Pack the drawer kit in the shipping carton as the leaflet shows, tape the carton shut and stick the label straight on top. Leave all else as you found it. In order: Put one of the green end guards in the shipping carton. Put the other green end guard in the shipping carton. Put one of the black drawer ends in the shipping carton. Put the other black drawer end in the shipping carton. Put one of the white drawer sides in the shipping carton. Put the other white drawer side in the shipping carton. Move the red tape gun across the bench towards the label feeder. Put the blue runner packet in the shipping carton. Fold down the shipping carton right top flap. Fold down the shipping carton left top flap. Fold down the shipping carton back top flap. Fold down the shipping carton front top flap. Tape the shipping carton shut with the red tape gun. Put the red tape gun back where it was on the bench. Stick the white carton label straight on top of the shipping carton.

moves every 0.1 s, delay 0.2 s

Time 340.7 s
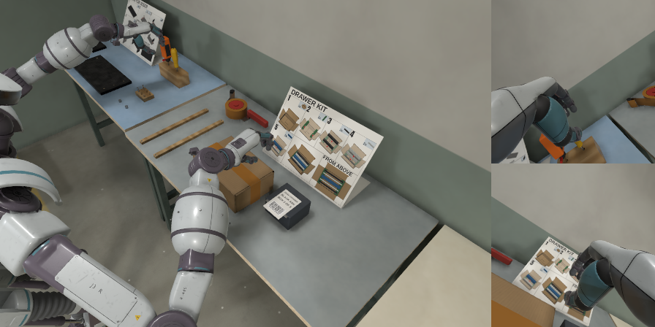C545 R510696459547579540560438551038t521529653i530587654m506587654e458694311 L396686627542587527428550452036t521470653i530414655m505414654e254693561

B483480501
R500499496 B477473501
B473468501
B470465501
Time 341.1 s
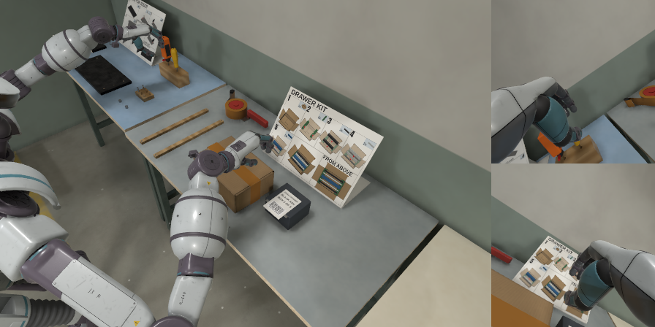C545 R510696455547579540560439552038t522529653i530587654m506587654e458694306 L395686623542587526428550451036t521470653i530414655m505414654e254693556

B469464501
B469464501
B471465502
B473469502
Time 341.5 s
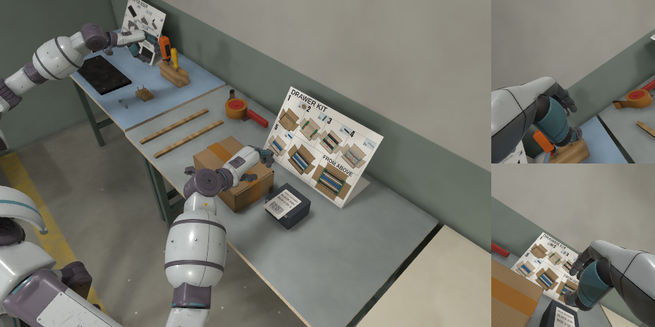C545 R509696437547579540560439551038t521529653i530587654m506587654e457694289 L394686604542587527428550451036t521470653i530414655m505414654e253693538

B477473501
B482479500
B489486500
B495494500
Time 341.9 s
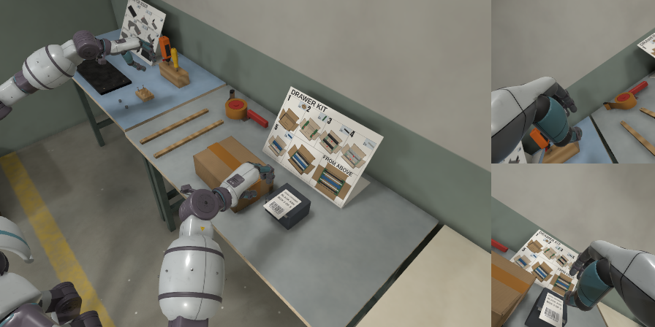C545 R508696420546579541560438552038t521529653i530587654m506587654e457694272 L393685587542587527429550451036t521470653i530414655m505414654e251693520

hold
hold
hold
hold
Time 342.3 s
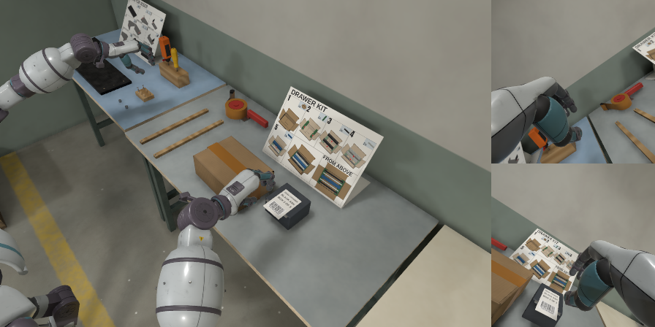C545 R508696416546579541560438552038t521529653i530587654m506587654e457694267 L393685583542587527429550451036t521470653i530414655m505414654e251693516

hold
hold
hold
hold
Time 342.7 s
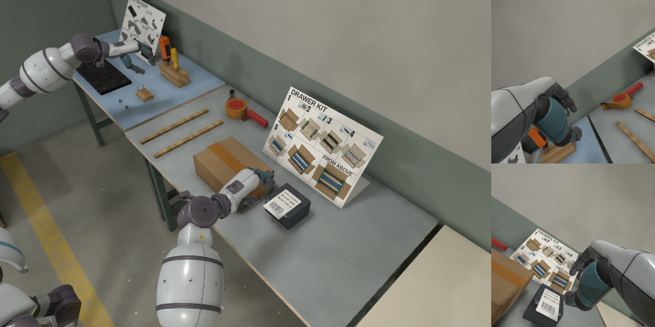C545 R508696416546579540560438552038t521529653i530587654m506587654e457694268 L393685583542587527428550451036t521470653i530414655m505414654e251693516

hold
hold
R501513500502500497500t500502500i500497500m500498500
R502527501505500495500t500504500i500496500m500496500
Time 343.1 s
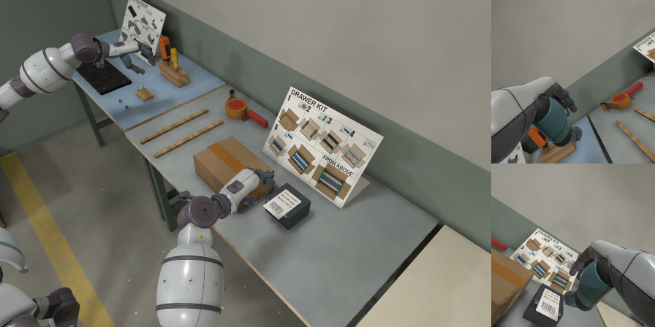C545 R508696416546579540560439552038t521529653i530587654m506587654e457694268 L393686583542587527428550451036t521470653i530414655m505414654e251693516

R503543502508500492500i500496500
R504548502510500490500t500499500i500499500m500501500e479539494
R504555502510500488500t500506499i500496499m500499500e475547496
R504555503510500488500t500500501i500499500e470554501
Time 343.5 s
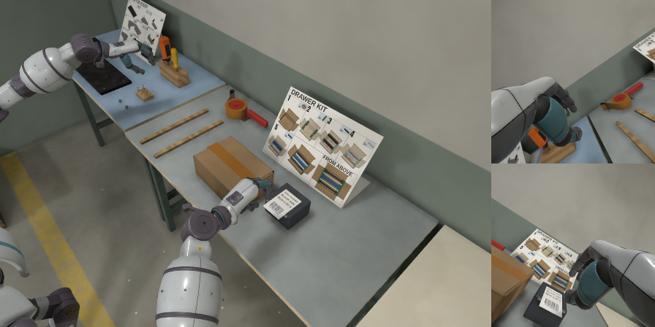C545 R509707417552572546554430547031t522532653i530583654m506584654e454701266 L393686583542587527429550451036t521470653i530414655m505414654e251693516

R505552504509500489500t500501500m500500501e467559507
R508544506508500491500t500507498i500495499m500498499e467557512
R512531510506500494500t500501500i500501500m500499500e478543517
R515517514504500496500t500503500i500499500e491527520
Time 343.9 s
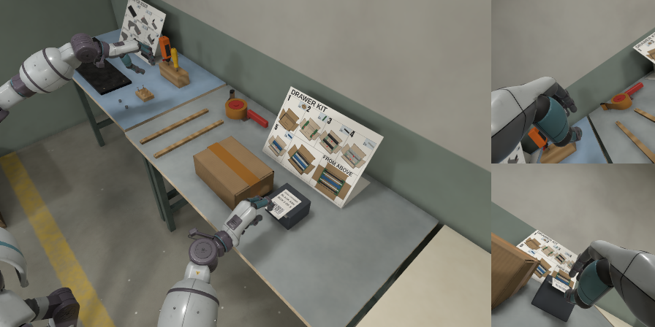C545 R511724418561558553544419539029t522533653i530582654m506583654e443720266 L393685583542587527429550451036t521470653i530414655m505414654e251692516

R517505515t500506499i500497499m500498500e501514521
R516502514t500498501i500502501m500500501
R510499509i500503501
Rm500501500
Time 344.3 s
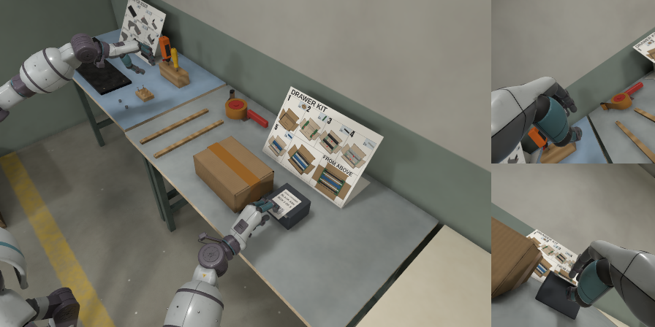C545 R518732424564551557538414534020t522540652i530578653m506582654e438733273 L393686583542587527428550451036t521470653i530414655m505414654e251693516

R500500500
Rt500499500
hold
Rt500505500i500496500m500497500
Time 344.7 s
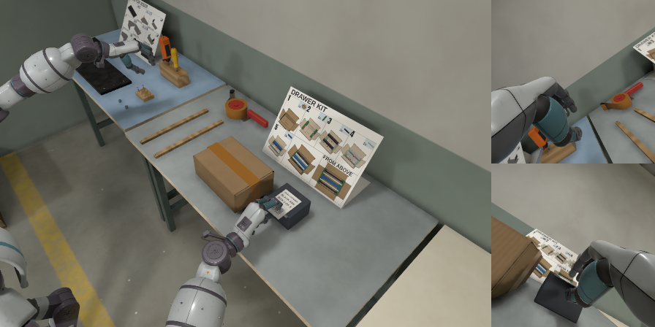C545 R520732425564551557539414534027t521535654i530582655m506582654e439734276 L393686583542587527428550451036t521470653i530414655m505414654e251693516

Rt500506500i500494500m500496500
Rt500506500i500494500m500496500
Rt500505500i500494500m500496501
Rt500505500i500494500m500496500
Rt500505500i500494500m500495500
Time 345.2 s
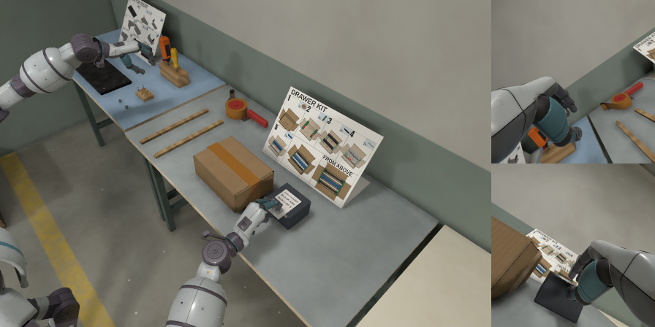C545 R520732426564551557539414534018t521540653i530577655m506579654e439734276 L393686583542587527428550451036t521470653i530414655m505414654e251693516

Rt500505500i500494500m500494500
Rt500505500i500494500m500495500
Rt500505500m500495500
Rt500500499i500499499m500494500
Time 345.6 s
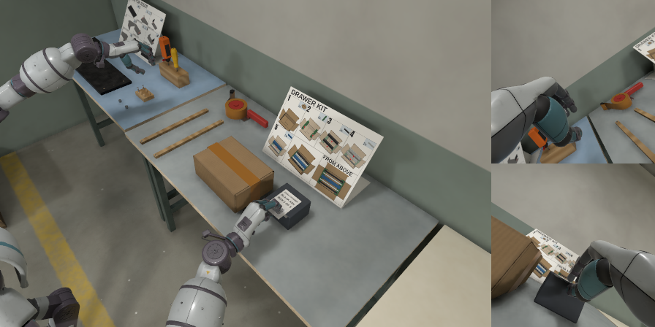C545 R520732426564551557539414534006t522545654i530570655m506573655e439734276 L393686583542587527428550451036t521470653i530414655m505414654e251693516

Rt500500499m500495500
Rt500506498i500494498m500500499
Rt500510498i500493499m500500499
hold
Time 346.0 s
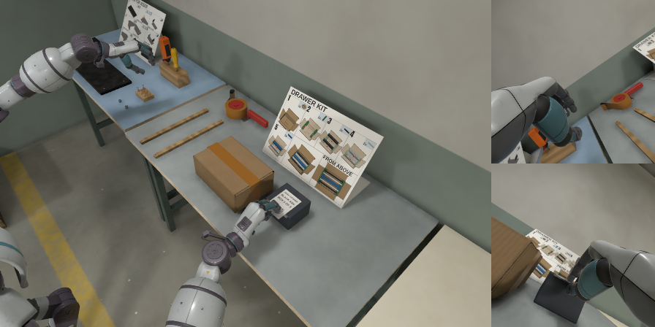C545 R520732425564551557538414534003t522545654i530568655m506568655e439734276 L393686583542587527428550451036t521470653i530414655m505414654e251693516

Rt500507498m500498499
hold
hold
R501496501 L510502492500503501500t500496500i500504500m500503500
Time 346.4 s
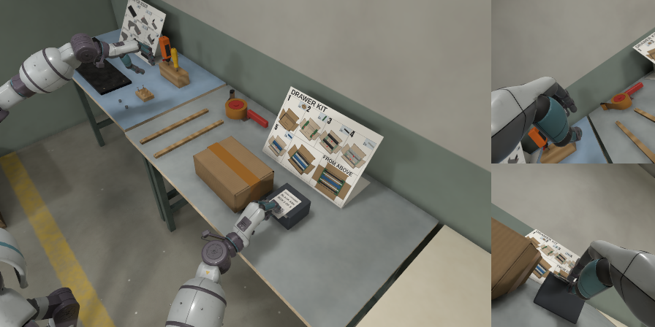C545 R519732425565551557538414533000t522548654i530567656m506569655e439734276 L393685583542587527429550451036t521470653i530414655m505414654e251693516

R501488501 L520505482500506501500t500495500i500505500m500505500
R500481500 L531507472500509502500t500495500i500506500
R498475498 L536509466500511502500t500496500i500506500m500505500
R496465497e515475492 L538508463499512502500t500496500i500506500m500505500
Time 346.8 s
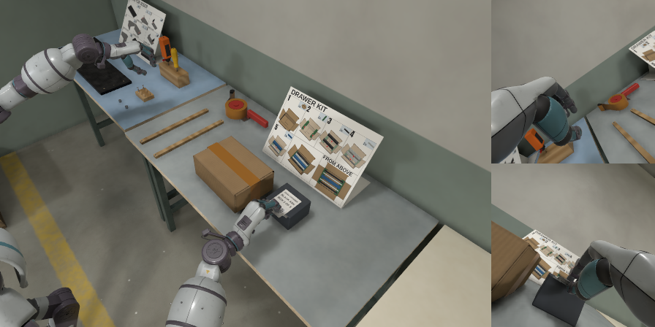C545 R520730426565551557538414533000t521548653i530566655m506568654e440733276 L396686580542587526426549454030t522467653i530417655m505416654e254694516

R494457497 L538508463499513502500t500496500i500506500m500505500
R488459507 L539508464499513502500t500496500i500506500m500505500
R481469520499500501500 L539509464499513502500t500496500i500506500m500505500
R473480535499501501500e513506532 L540509464499512502500t500496500i500506500m500505500
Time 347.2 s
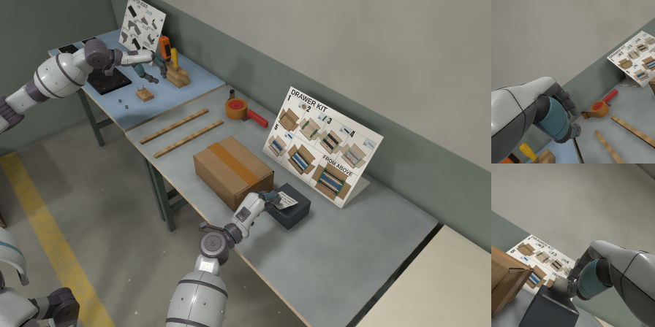C545 R519717425565551557538414533000t521549653i530565655m506568654e445724274 L411689565543588519418547466018t522462653i530424655m505423654e264699518

R468486544e510515543 L539509464500512502500t499496500i500506500m500505500
R464491549500501500500e506521551 L539509463500512502500t499496500i500506500m500505500
R465490549500501500500e504520555 L539508464499513502500t500496500m500505500
R464490549500501500500t501504499i499496498e502519557 L539509464499513502500t500495500m500505500
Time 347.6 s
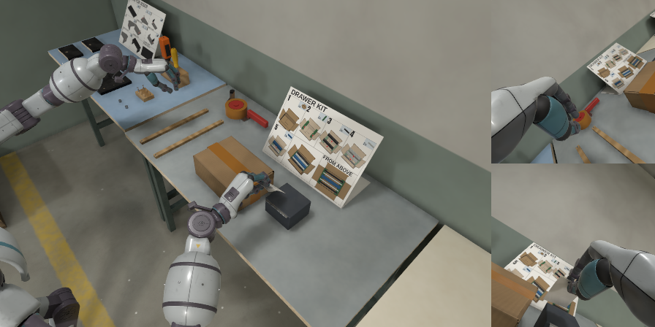C545 R509708436565552556540415534000t521549653i530565655m506568654e450725284 L426693550543590511412544481007t522457653i530431655m505429655e278703519

R464490549500501500500e500517559 L539509464499512502500t500495500
R464490549500501500500e498515560 L539508463500512502500t500495500
R465491548e496513559 L539508464500512502500t500496499i500503499m501502499
R471492541499501501500e495510551 L539509463499512502500t502486495i499511496m501505498
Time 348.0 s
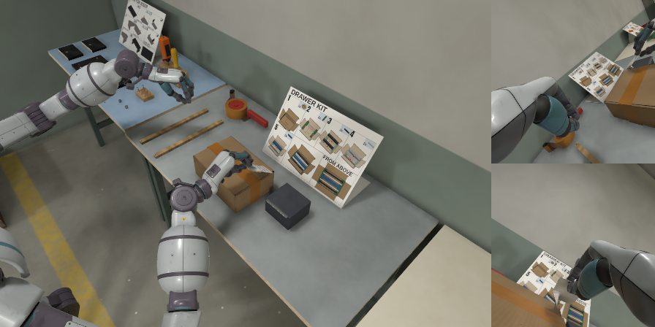C545 R495704456566552554540415533000t522549653i529565655m506568654e451733307 L442696534541591503409541496000t521452653i530435655m505435655e294706518

R478494531e495506540 L538508465499512502500t502485495m501505498
R487496517e496503522 L532506470499510502500t501489496i500508496m500503498
Re498501507 L524504477500507501500t501498499i501502498m500499500
L513502487500504500500t500500499i500501499
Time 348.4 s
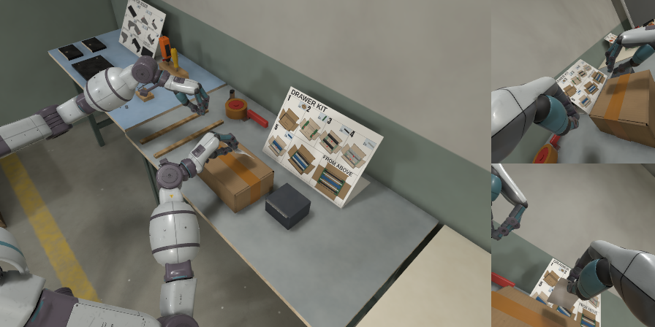C545 R483701473566553553542415533000t522549653i529565655m506568654e450737328 L457700519538592495408538512000t521449653i529436655m506438653e310707516

L505501495m500499501
Li500502500
hold
hold
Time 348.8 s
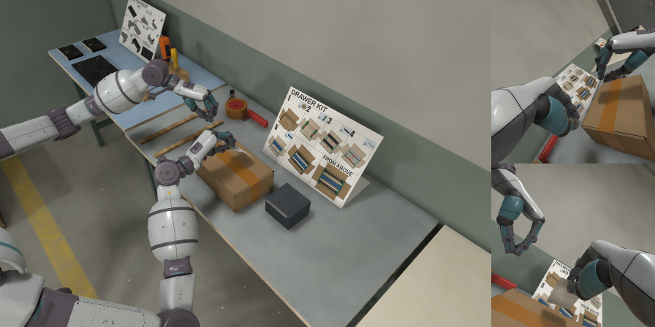C545 R482700474566553553542415533000t522549653i529565655m506568654e449738330 L463701513537593493409537518000t521450652i530435655m506437654e318707514

R500511500
R499521500 Lt501498500
R498526500e493510493 Li499502499
R497521499500500501500e495506494
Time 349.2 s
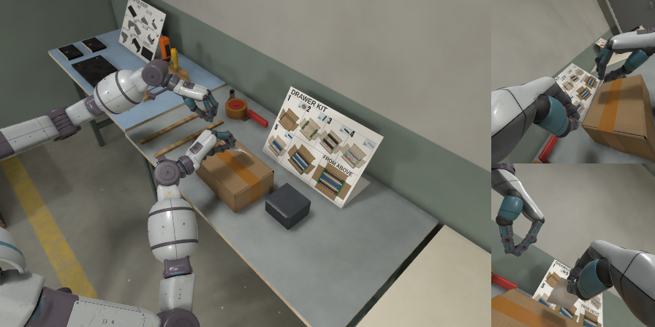C545 R482701475566553553542415533000t522549653i529565655m506568654e449738330 L463701513537593493409538518000t521450652i531435655m506437654e317708514

R496517497499500502500 Lt501497500i499503499
R495514496498500502500m500498499 Li500503499
R496511496497500502500
R497507498498500503500 L501501498500501501500
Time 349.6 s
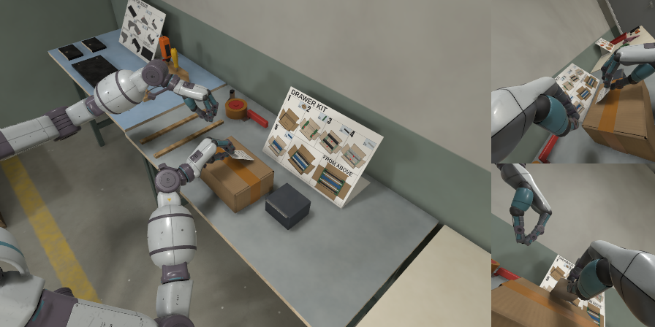C545 R481710474565554553543416534000t522549653i529565655m506568654e446741327 L463701513537593493409538518000t521450653i530435655m506437654e317708514

R498504499498500503500 L509504492501504503500t501498499i500502499
R498504499498500503500 L520507483502508505500
R498504498498500502500 L531511473503513508500
R499504498498500503500 L536514467504516510500
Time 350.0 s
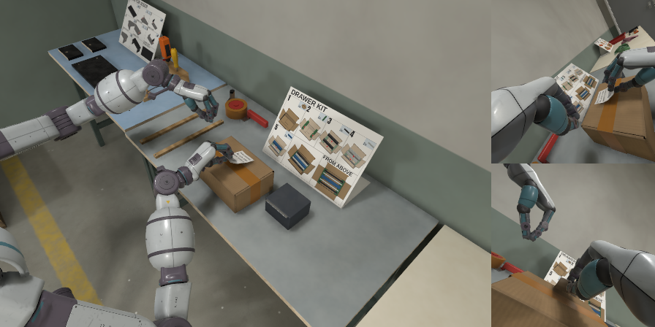C545 R479714473563558551545419536000t522549653i529565655m505568654e445742326 L464702512535593492409536520000t521450653i530435655m506437654e319707514

R499504498497500503500 L539515464504517511500e555480486
R499503499497500503500 L538516464504515510500
R499502499498500502500 L536519463503511508500
R499502499498500503500 L533524461502507505500
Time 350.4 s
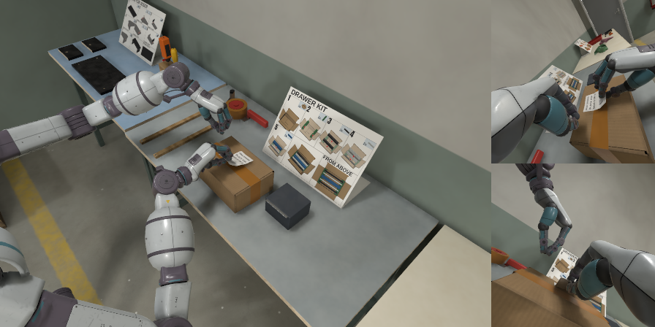C545 R479716472561562549548421539000t522549653i529565655m505568654e446742326 L477707499522597491412524540000t521450653i530435655m506437654e338702509

R499503499498500503500 L527523466501504502500
R499503500498500503500 L520519474
L510511486
R499500500
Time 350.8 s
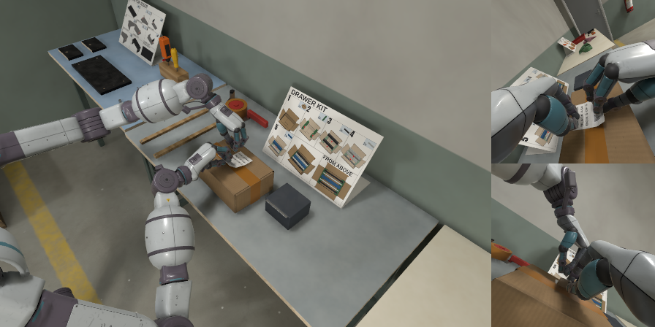C545 R478717472559566547551425541000t522549653i529565655m505568654e446741327 L489716484513599492416515551000t521450653i530435655m506437654e355700501

hold
hold
hold
L502503501
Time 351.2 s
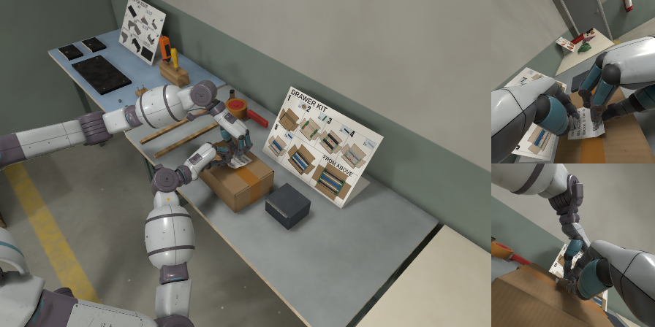C545 R478717472558567546552426542000t522549653i529565655m505568654e446741327 L492718481513599492416516551000t521450653i530435655m506437654e357702499

L504510503
L505514504
L503512502
L501509501
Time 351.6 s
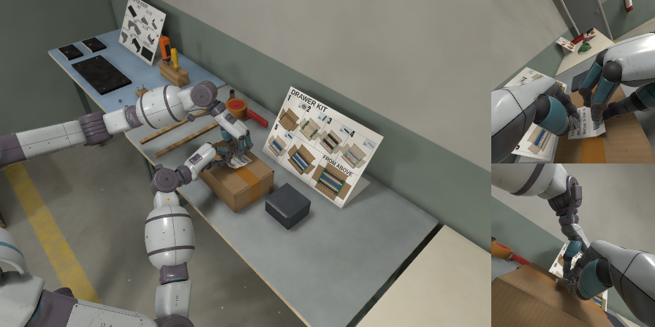C545 R478717472558567546552426542000t522549653i529565655m505568654e446741327 L493720481513599492416516551000t521450653i530435655m506437654e357702499

L500511501t502486495i499511496m500504498
L500512501t504474489i499520491m500509495
L501512501t505467484i498525488m501511494
L502512500i496523489
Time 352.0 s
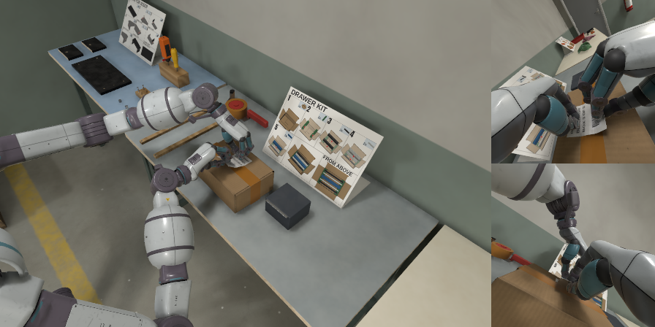C545 R478717472558567547552426541000t521548653i529565655m505568654e446741327 L493721481514599492416516551000t521448652i530435655m506437654e357703498

Rt500505499m500501500 Li493518491
Lt506474487i496520490
Li497521489
Li497521489
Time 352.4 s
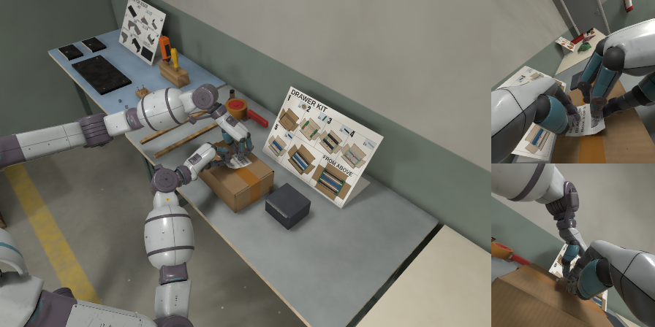C545 R478717471558567547552426541000t522549653i529565655m506567654e446741327 L493722481514599491416516551000t519442650i531438654m506439653e357703498

Rt500503499i500496499
Rt500501500i500498500 L500512501
R501501501t500499500i500500499 L501513502
Ri500501500m500501500 L501514502
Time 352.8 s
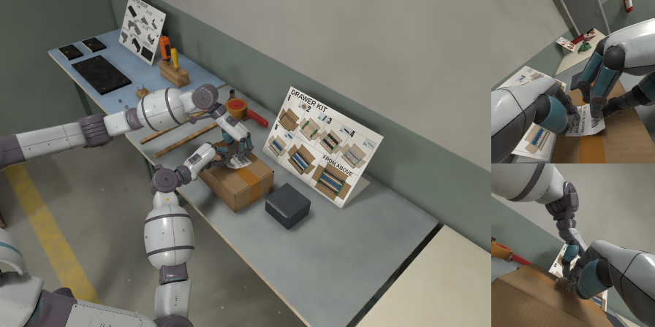C545 R478717471558567547552426541000t521549654i529566655m506568654e446741327 L493722481514599491416517551000t519442650i531438654m506439653e357703498

Rm500502500
Rt500499500i500501500m500502500
Rt500497500i500503500m500504500
Rt500493499i500508499m500507500 L501515502
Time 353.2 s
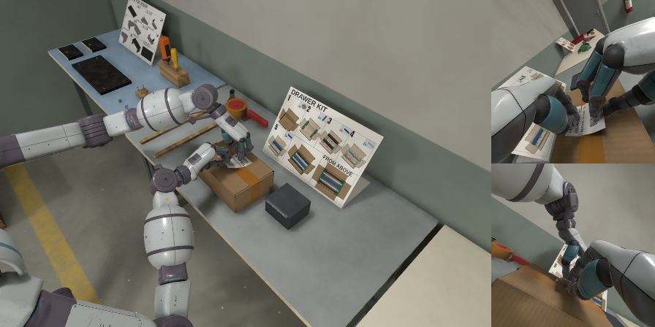C545 R477717471558567547552425541000t521547654i529567655m505569654e446741327 L493722481514599491416517551000t519442650i531438654m506438653e357704498

Rt500491499i500508500
Rm500503501
Rt500495499
hold
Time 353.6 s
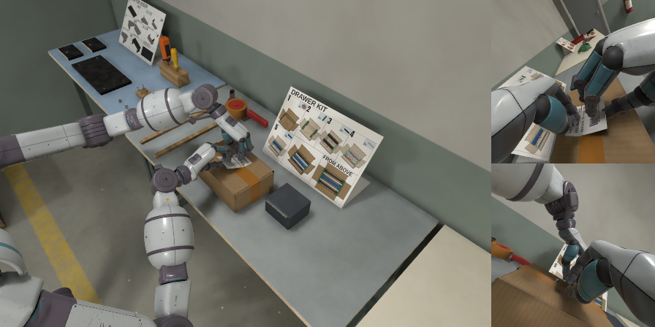C545 R478717472558567547552426541010t521543653i529572654m505574654e446741327 L493722481514599491416517551000t519442650i531438654m506439653e357704498

R500500500t500499500
R499500499
R498500498t500501501
R495500495t499502500e502498495
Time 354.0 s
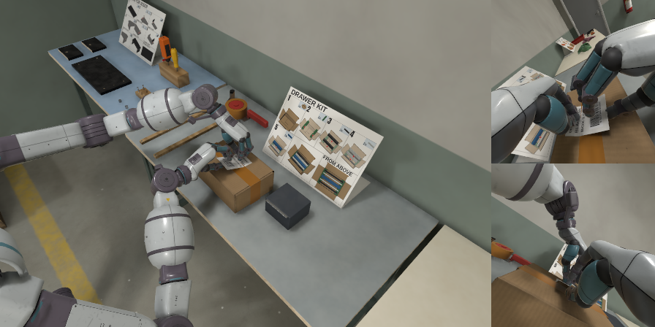C545 R478717472558567547552425541018t522537653i529575655m505576654e446741327 L493722481514599491416517551000t519442650i531438654m506439653e357704498

R492499493t499502500
R490499491t500502500
R490498489t500502500
R500496482499500501500
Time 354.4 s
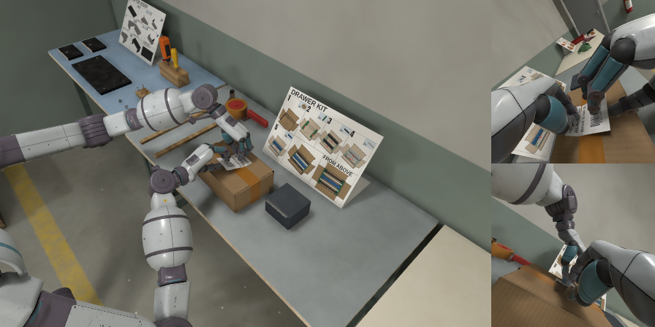C545 R475716470558566547552425541017t521538653i529575655m505576654e446741325 L493722481514599491416517551000t519442650i531438654m506438653e357704498

R513496476498500502500e509489474
R530498469498500502500e514481464
R539499467498500503500e514478459
R543501468497500503500e512478459
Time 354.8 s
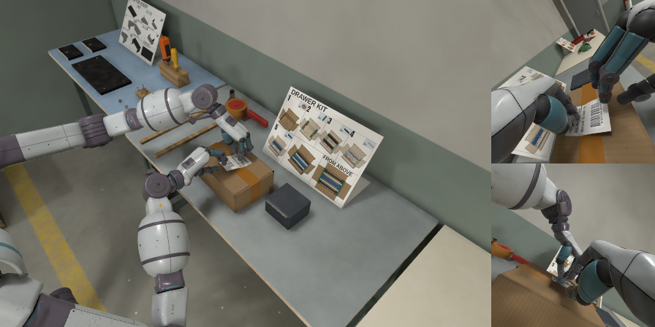C545 R474715462558568546553426542015t521540653i529575655m505576654e447740319 L493722481514599491416517551000t519442650i531438654m506438653e357704498

R538502472498500503500e509479464
R527508481498500502500
R516513490
R507518498
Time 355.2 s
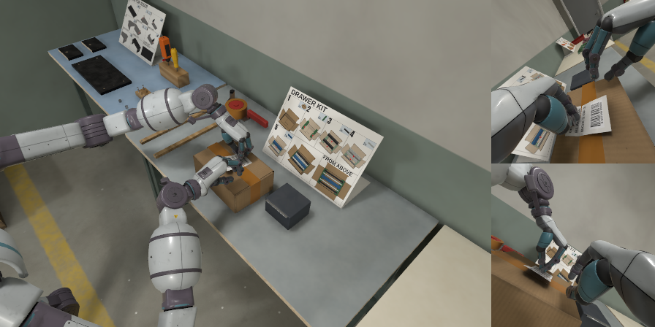C545 R489714449555571544555429544015t521540653i529575655m505576654e452731304 L493722481514599491416517551000t519442650i531438654m506438653e357704498

R504519500
R502513501
hold
Rt500496501
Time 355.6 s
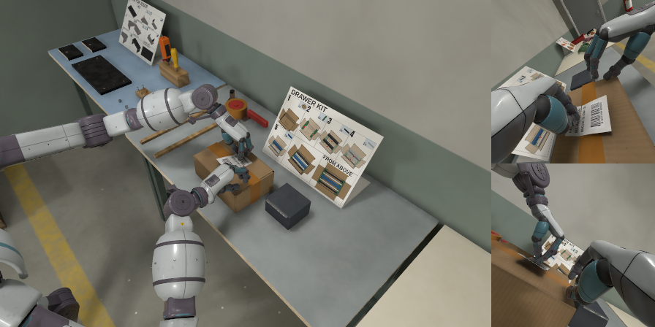C545 R492719446555572544556430545014t521541653i529575655m505576654e451731299 L493722481514599491416517551000t519442650i531438654m506438653e357704498

Rt500495502 L502516502
Rt500494502
Rt500493502 L498515502
Rt499492502 L491513502502499502500
Rt499491502 L483512498i498522489
L477512491
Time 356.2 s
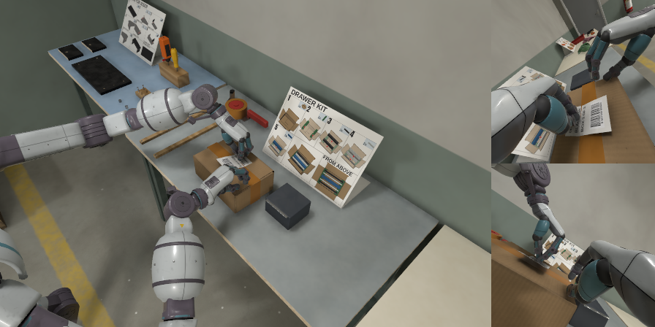C545 R492720446555571544556430545011t522544652i529575655m505576654e450732299 L493722481515599491416517551000t519441650i531438654m506438653e357704498

Rt499490502 L475512485
Rt499490502 L475513482
Rt499489502 L478512480
Rt499489502 L481512478
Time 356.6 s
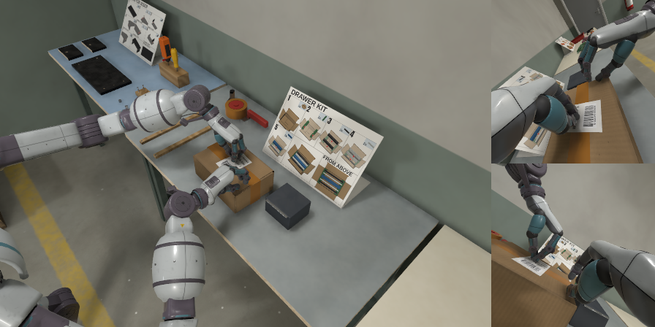C545 R492720446555571544556430545012t522544653i529575655m505576654e450731299 L485722478514599492415516550000t519441650i530436654m506438653e350707501

Rt499488502 L491513477t506478488i499521490m500508495
Rt499488502 L504513477t505484492i499516493m499506497e506503496
Rt499487502 L517513483t504491495i501511495m499503498
Rt500487502 L524513495t503498498i501505498m500500501
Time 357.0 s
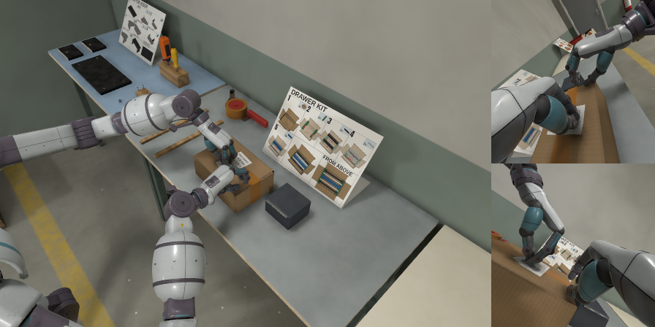C545 R492719446555571544556430545013t521543653i529575655m505576654e450731299 L478722471515599493415516550000t518441650i529437654m506438653e344711503

R502506501 L526512508t502505501i500497502m500497502
Rt500487503 L526512516t503493497i499505499m500501500
Rt499486503 L526512520t505479490i498514493m501505497
L526513521t506473487i497518490m501507496
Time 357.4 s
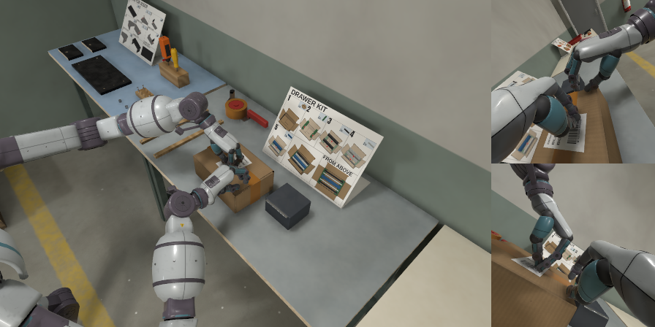C545 R492719446555571544556430544013t522542652i529575655m505576654e450732299 L485722468513599492415515551000t519444649i532440653m505439653e351708500

L523509521
L519501521t505478489i495512493
Rt498485502 L513492517i499517491m503508496
L506481512
